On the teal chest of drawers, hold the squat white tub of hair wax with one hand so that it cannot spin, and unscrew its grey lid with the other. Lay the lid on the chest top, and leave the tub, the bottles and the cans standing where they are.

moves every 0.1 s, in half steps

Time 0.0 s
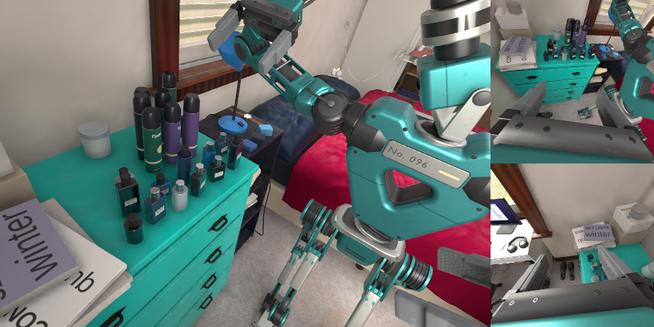C537 R502535365451557434417494556094e514552455 L560563290450551570581501558094e648577263

hold
R488506502502506498500
R469514508503516493500
R446522513503524487500
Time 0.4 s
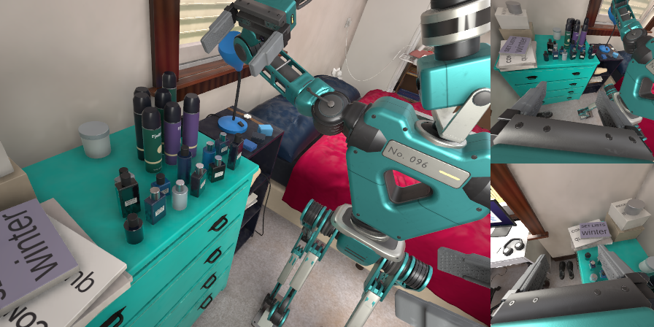C537 R497537366448560439422496562094e514552455 L561563290450551570581501558094e648577263

R428528515505530485500
R416534517505532485500
R413536522507534484500
R411538525507534484500
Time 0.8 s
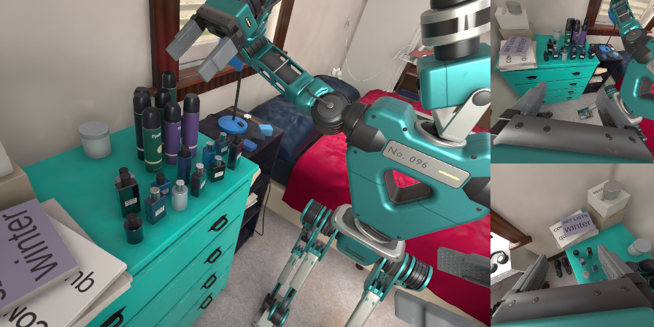C537 R478545370444569455439502579094e512552453 L560563290450551570581501558094e648577263

R412540528507534486500
R411544533507534486500
R408546538505536487500
R409548541505536487500
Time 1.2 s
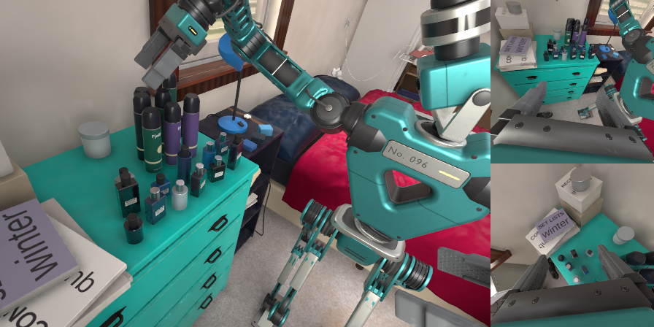C537 R458555378442578474462503593094e511550452 L560563290450551570581501558094e648577263

R411552545506534489500
R414554548506534491500
R416556550506534491500
R421556551504532491500
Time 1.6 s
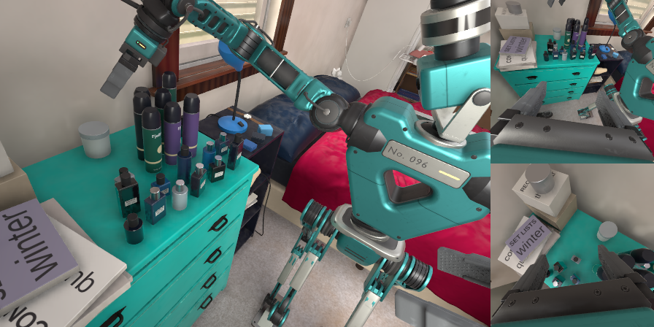C537 R439567388445583493488500599094e509549448 L560563290450551570581501558094e648577263

R423558553504532491500
R424562557502534491500
R426562556503532493500
R432564557503532493500
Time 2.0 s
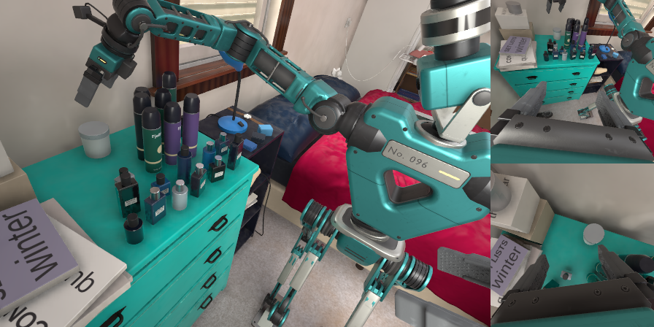C537 R423581401451587508512498599094e506548443 L560563290450551570581501558094e648577263

R436566558501534494500
R440570557499534496500
R448572556499532496500
R462568551497528496500
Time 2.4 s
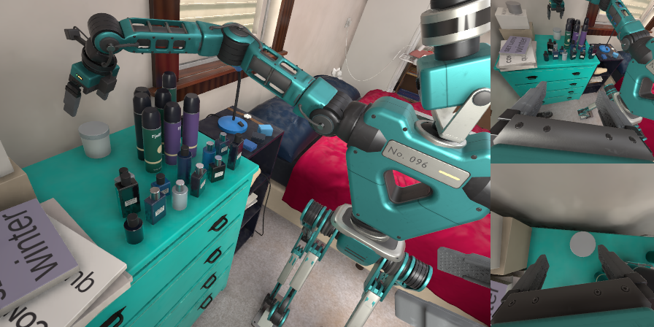C537 R411596414459589520537496593094e501548435 L560563290450551570581501558094e648577263

R472560543496524499500
R482550532496520501500
R489540525498516500500
R493524514498510500500
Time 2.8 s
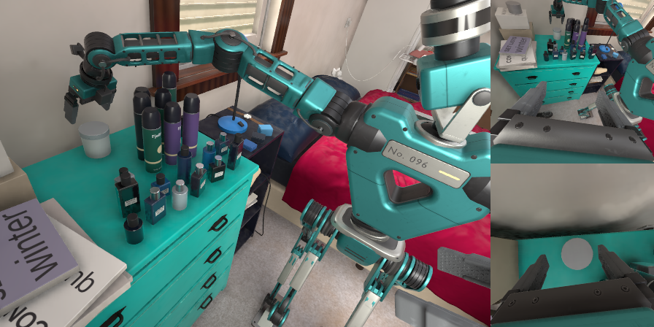C537 R407607421462590523550498587094e498552430 L560563290450551570581501558094e648577263

R497508505
hold
hold
R500502500
R500512502
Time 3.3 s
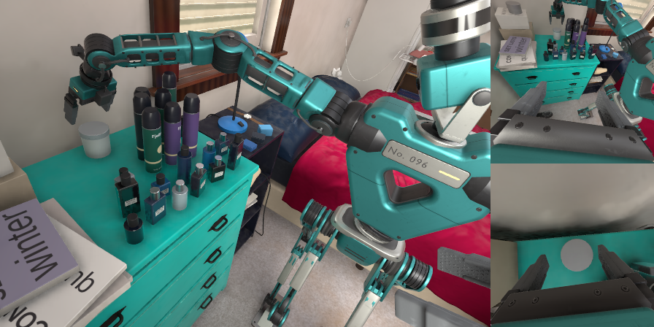C537 R407607421462590523550499586094e498552430 L560563290450551570581501558094e648577263

R501522504498502500500
R500526508498506500500
R500526512498506500500
R500536510
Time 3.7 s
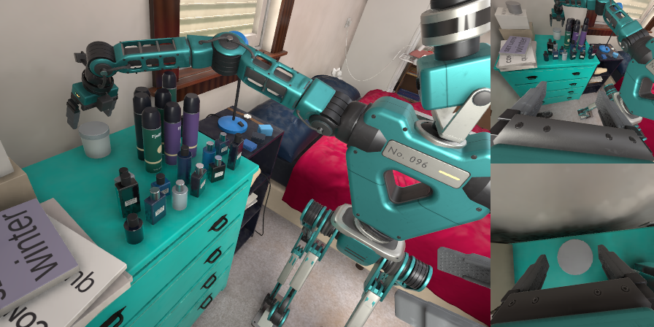C537 R407612422462590523553500585094e498554431 L560563290450551570581501558094e648577263

R501546504
R500546500
R500538500
R500522500
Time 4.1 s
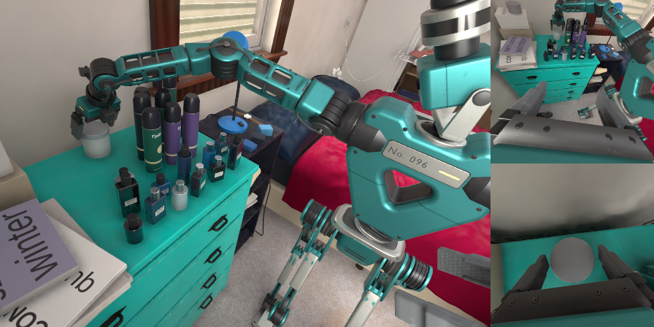C537 R407622423463590523553500585094e497557430 L560563290450551570581501558094e648577263

hold
hold
R500498500500500500470
hold
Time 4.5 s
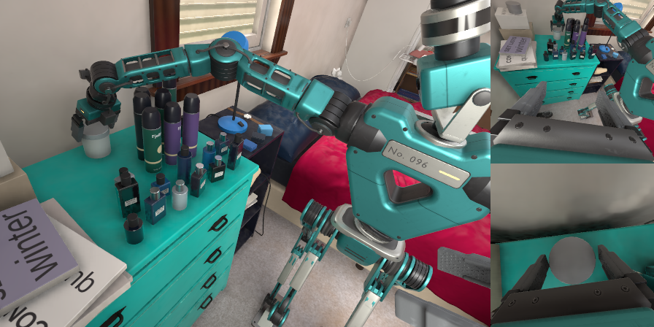C537 R407623423463590523553500585094e497557430 L560563290450551570581501558094e648577263

hold
hold
hold
hold
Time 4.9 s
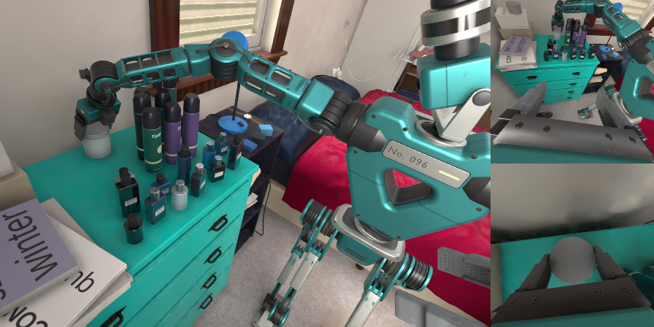C537 R407623423463590523553500585078e497557430 L560563290450551570581501558094e648577263

hold
hold
R500478500
R502456498 L498502502
R509446484500496500500e510490516 L490510512503498504500
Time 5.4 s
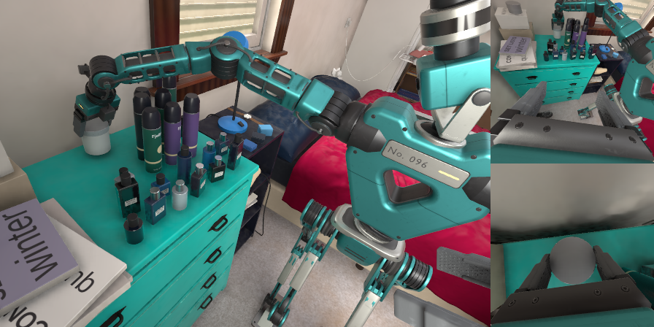C537 R407618423463590523553500585077e497556431 L560563290450551570581501558094e648577263

R520448469500488500500 L479520525505494505500
R533448452500484500500 L467528536507492507500
R543444440500480500500 L460532543508492509500
R551444432500478500500 L457538548508490511500
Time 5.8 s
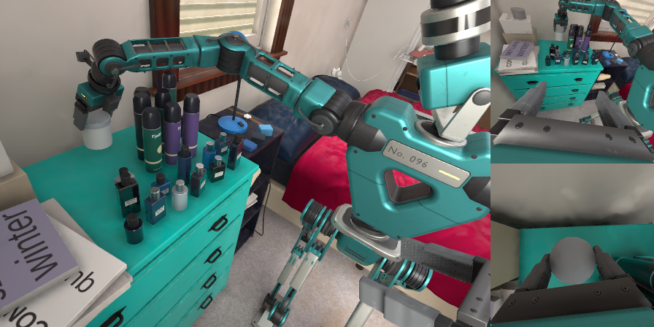C537 R413608415461590520545500589077e501555438 L555568296445546569579502562094e647583264

R555446431500478500500 L457538550510488510500
R560450433500478498500 L457538548510488510500
R564452436500478498500 L455538548510490510500
R571456440500478500500 L455540550510490510500
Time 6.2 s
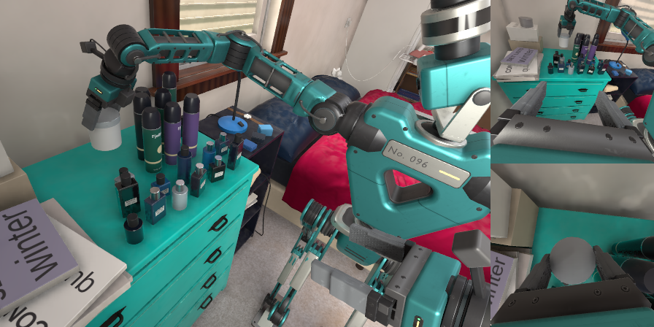C537 R427595398457590512527500596077e504554443 L543578309435535567573503569094e644592267

R576462443500478500500 L457538548508490511500
R583468446500476498500 L457538548508490511500
R588476449500476498500 L455538548510488510500
R590486451500476498500 L455540548510488510500
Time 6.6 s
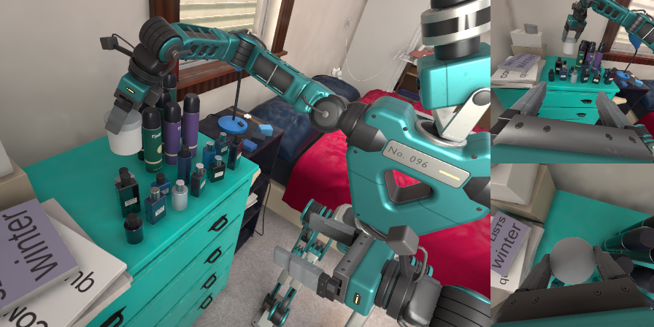C537 R445588387456590504509500600077e506554446 L533586319427525564566504575094e640601271

R590494451500478498500 L457540548510490510500e478532523
R589502449500478498500 L457538548510490508500e476530523
R589508445500478498500 L457538548508488509500
R586516441500478498500 L457538548508488511500
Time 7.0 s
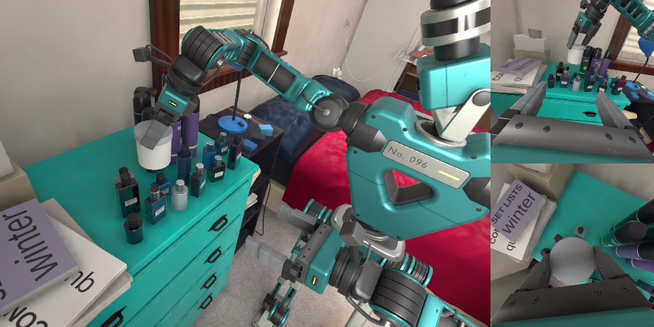C537 R465587376455589497492500600077e507553447 L523595330421515559560503580094e634609277

R583520438500478498500 L460536545510490510500
R577522437500478498500 L463534540508492509500
R573522438500480498500 L467530536507492507500
R564520444500482498500 L470526531507492507500
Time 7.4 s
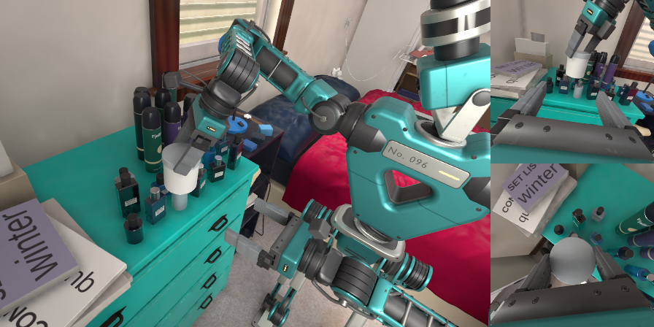C537 R482592363456589490477499597077e506545442 L515602339416505554554501584094e628617286

R555516450500484498500 L475522528506492507500
R543510460499486496500 L480520522503494504500
R532504469497490496500 L485514517503496504500
R519502482498494498500 L491508508
